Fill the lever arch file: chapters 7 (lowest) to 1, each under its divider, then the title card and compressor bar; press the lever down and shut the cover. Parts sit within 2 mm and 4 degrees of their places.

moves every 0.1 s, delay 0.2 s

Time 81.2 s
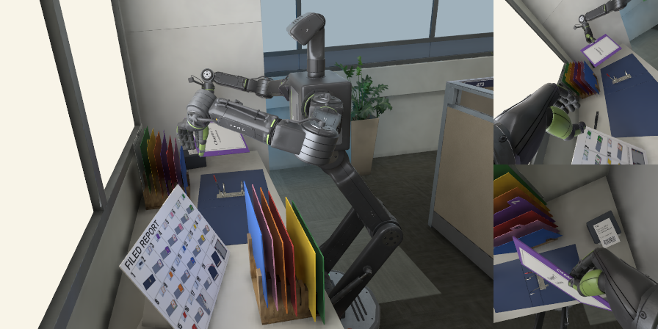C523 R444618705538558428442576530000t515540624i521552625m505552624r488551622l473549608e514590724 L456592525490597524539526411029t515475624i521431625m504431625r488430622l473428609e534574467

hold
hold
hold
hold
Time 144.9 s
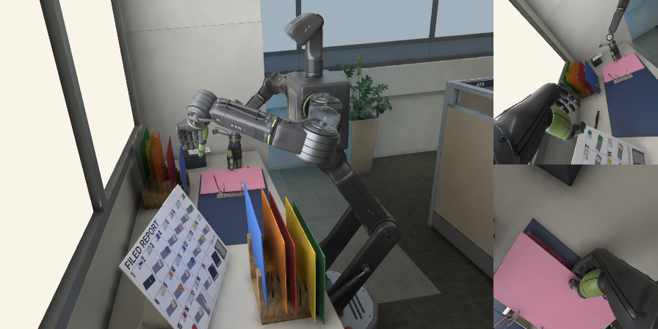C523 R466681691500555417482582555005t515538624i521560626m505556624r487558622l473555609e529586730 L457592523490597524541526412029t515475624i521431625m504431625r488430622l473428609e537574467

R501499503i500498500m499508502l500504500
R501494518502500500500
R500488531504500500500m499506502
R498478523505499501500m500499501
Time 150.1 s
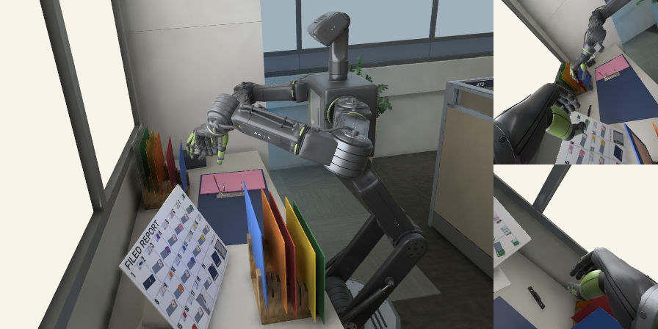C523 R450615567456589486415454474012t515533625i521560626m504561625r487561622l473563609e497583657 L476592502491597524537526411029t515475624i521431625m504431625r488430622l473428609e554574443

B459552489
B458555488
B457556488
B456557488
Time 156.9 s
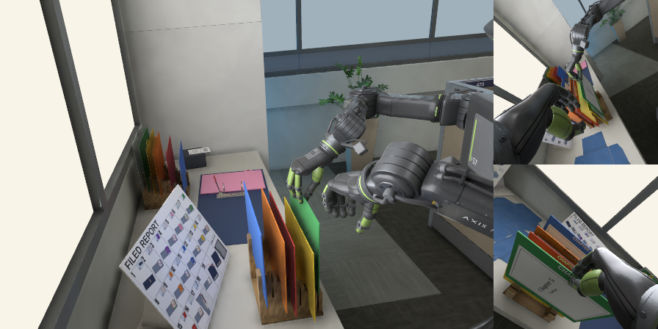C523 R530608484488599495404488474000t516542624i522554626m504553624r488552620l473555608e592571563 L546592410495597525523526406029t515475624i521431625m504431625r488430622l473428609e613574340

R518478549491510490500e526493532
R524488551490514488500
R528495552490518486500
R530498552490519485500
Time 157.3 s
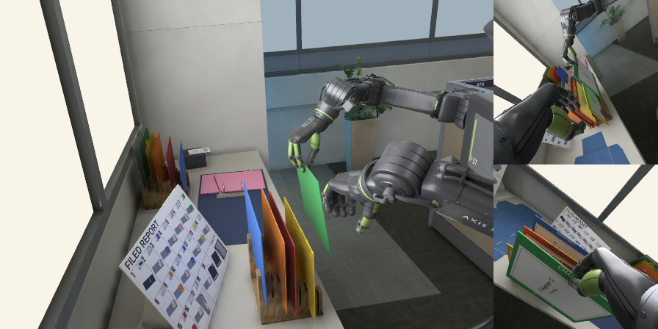C523 R536598501500599485401498485000t516542624i521554626m504553624r488552621l473556608e604568577 L546592411494597525523526406029t515475624i521431625m504431625r488430622l473428609e613574340

R530499553490520484500
R530499553489520484500
R531500553489520484500e542503524
R531500554489520484500
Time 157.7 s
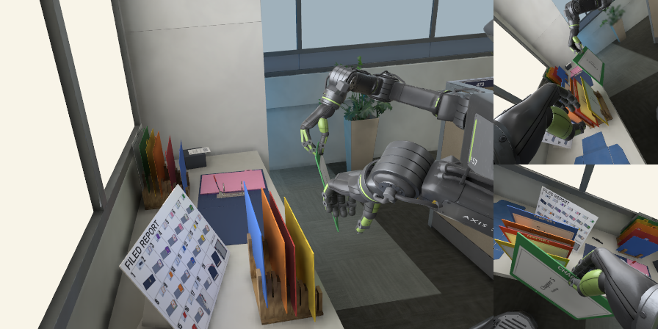C523 R549597523514593467403519512000t516542624i521554626m504553624r488552621l473556608e621571590 L546592411494597525523526406029t515475624i521431625m504431625r488430622l473428609e613574340

R531500553490520485500
R531500553490520485500
R531500553490520484500
R532500553489520484500
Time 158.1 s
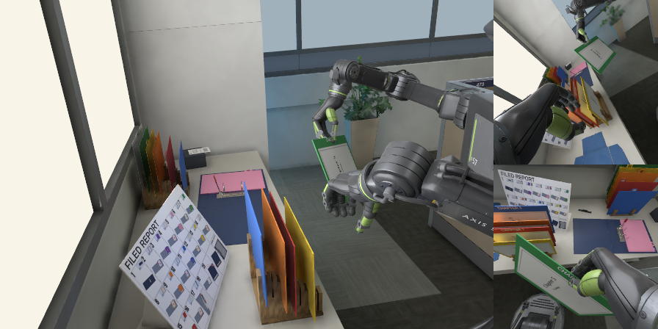C523 R565597547520580444419546536000t516541624i521553626m504553624r488552621l473556608e640573598 L546592411494597525523526406029t515475624i521431625m504431625r488430622l473428609e613574340

R532500553489519484500
R532500552490519484500
R532500550490519485500
R529500546491517486500
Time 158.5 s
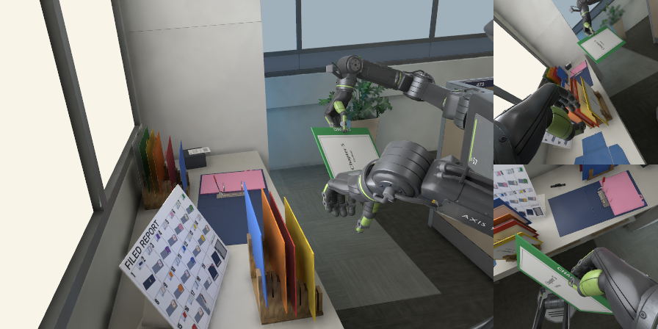C523 R577597566519567428440566546000t516541624i521553626m504552624r488552621l473556608e655575600 L546592411494597525523526406029t515475624i521431625m504431625r488430622l473428609e613574340

R525500539492515488500t504538477m500493497r500498499
R518499528494511491500
R512499517497507495500
R506499507499503497500
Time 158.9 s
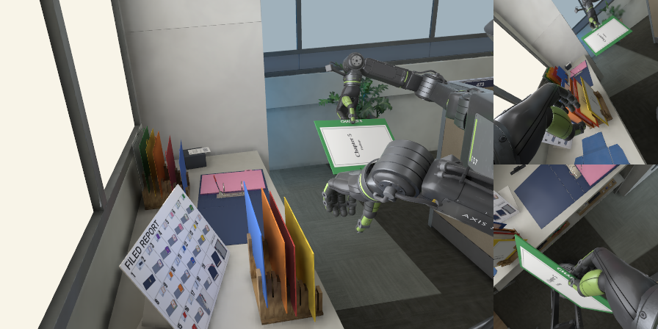C523 R588596584510553416466581547000t516541624i521553626m504552624r488552621l473556608e663576600 L546592411494597525523526406029t515475624i521431625m504431625r488430622l473428609e613574340

hold
hold
hold
hold
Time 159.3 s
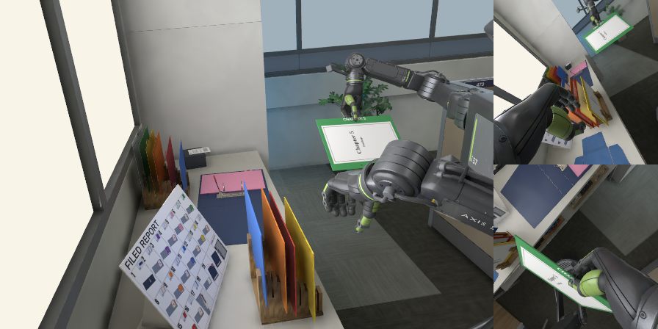C523 R590596587509551414471583547000t516541624i521553626m503552624r488552621l473556608e664576600 L546592411494597525523526406029t515475624i521431625m504431625r488430622l473428609e613574340

hold
hold
R501498498
hold
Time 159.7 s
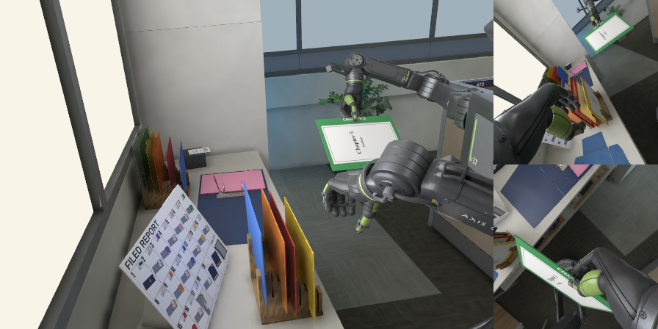C523 R590596587509551415471583547000t516541624i521553626m503552624r488552621l473556608e664576600 L546592411494597525523526406029t515475624i521431625m504431625r488430622l473428609e613574340

hold
hold
R501498499499500500500 B501499500
Ri498476487m501494497r500499500 B504495501
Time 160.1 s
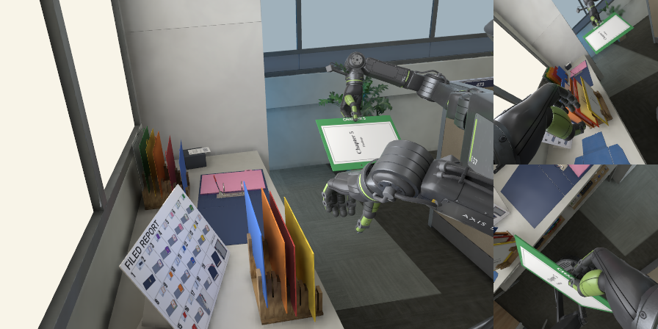C523 R590596587509551415471583547000t516541624i521553626m503552624r488552621l473556608e664576600 L546592411494597525523526406029t515475624i521431625m504431625r488430622l473428609e613574340

B508490502
B513485504
B517479505
B521474506
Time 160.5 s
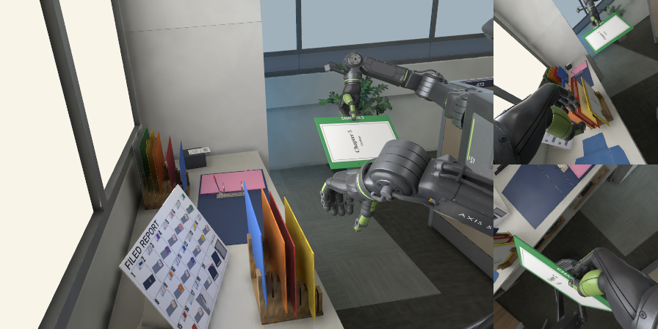C523 R587596590509551414470583547000t515541624i521553625m504552623r488552621l473556608e660576604 L544591414494597526523526406029t515475624i521431625m504431625r488430622l473428609e611574344

B525470506
B528466507
B531461509
B535458510
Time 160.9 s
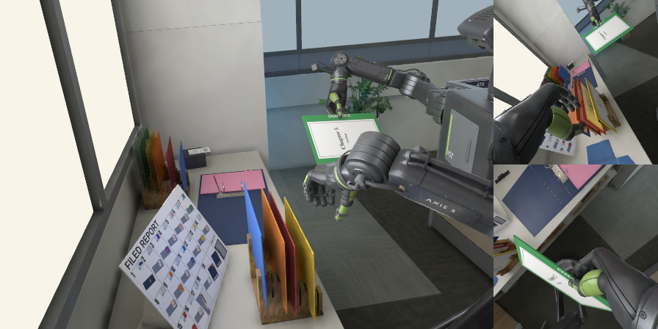C523 R576596603511551415470583546000t515541624i521553625m504552623r488552621l473556608e648576618 L536592426494597525525526407029t515475624i521431625m504431625r488430622l473428609e604574357

B538455510
B540451510
B542449511
B544447512
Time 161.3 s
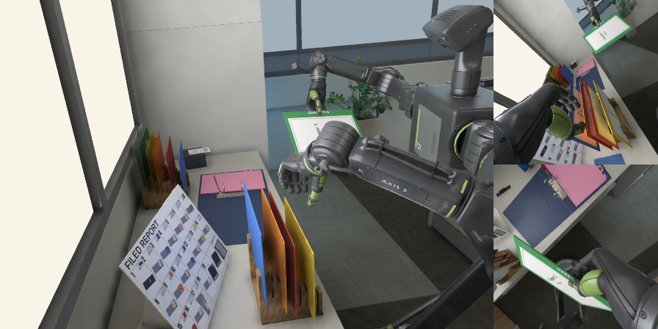C523 R558596621513551415468583545000t515541624i521553625m504552623r488552621l473556608e630576639 L523592443493597525528526408029t515475624i521431625m504431625r488430622l473428609e594574376

Rm501495499 B545445513
B546444513
B547444512
B547444512
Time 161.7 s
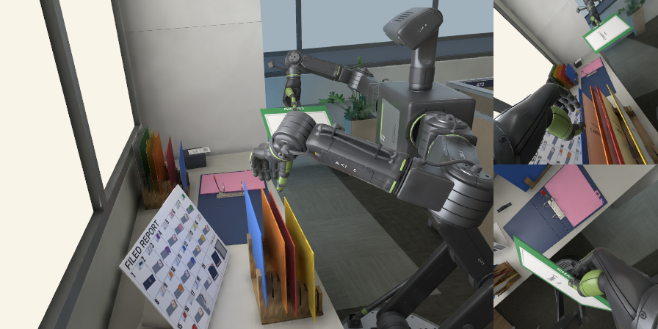C523 R532596646517551416466584543000t515541624i521553625m504553624r488552621l473556608e607576663 L505591466492597525532526409029t515475624i521431625m504431625r488430622l473428609e581574399

Rt505539477m500494497r500498499 B546444513
B545445513
B544447512
B543449511
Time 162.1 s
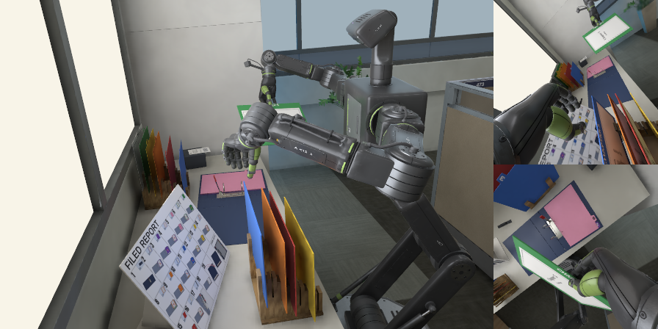C523 R511596664520551416465584542000t515541624i521553625m504553624r487552621l473556608e582576687 L490592484491597524535526410029t515475624i521431625m504431625r488430622l473428609e566574422

B541451511
B538454510
B535457509
B533460509
